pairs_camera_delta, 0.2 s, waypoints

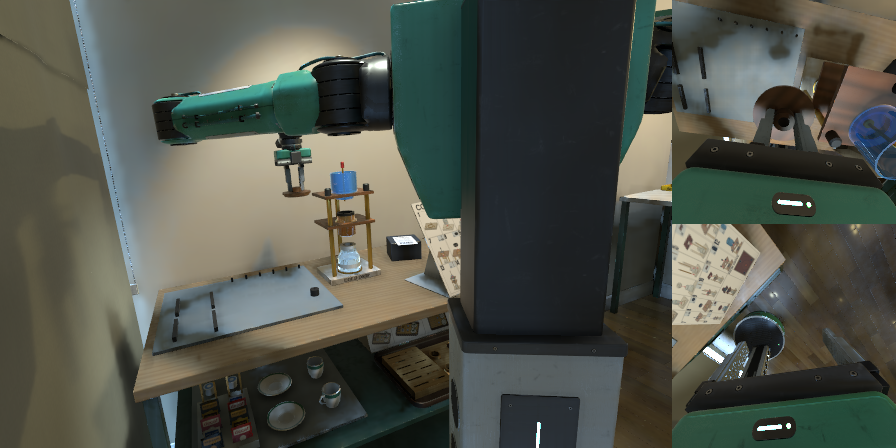R 688 -273 924, 7 97 22, 98 -4 -17, 110. L -130 -119 1130, 8 97 23, 93 -15 34, 29. Base. Camera 461, -7 -97 -22

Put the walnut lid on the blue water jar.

R: position x=+0 y=+0 z=+0 rotation rx=+0.1 ry=+0.0 rz=+0.0 | L: position x=+16 y=-52 z=+0 rotation rx=-0.1 ry=+0.0 rz=+0.0 grip=-28
